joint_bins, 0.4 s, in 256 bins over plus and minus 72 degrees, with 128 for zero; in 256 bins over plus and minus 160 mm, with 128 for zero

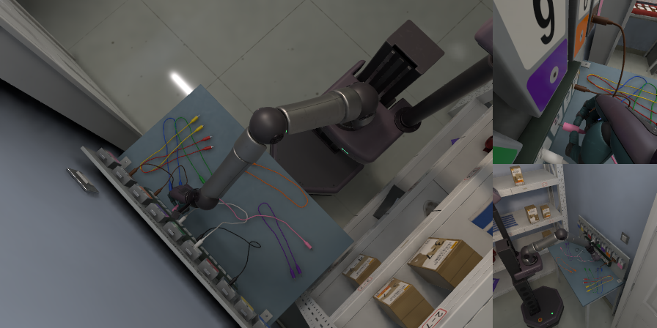R joints 21 64 17 72 108 -34 -38, 722 -178 79, 45 19 -87, 2 -98 -21, 2, tips 18 34 106, 19 57 107, 7 45 62, -10 43 56, -22 42 51. Torso joints 746. Base. Camera 570 37 1497, -10 -11 -99, -74 68 0

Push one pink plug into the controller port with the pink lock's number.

128 128 128 128 128 128 128 1 128 131 127 129 125 125 128 128 128 128 128 128 128 128 128 128 128 128 128
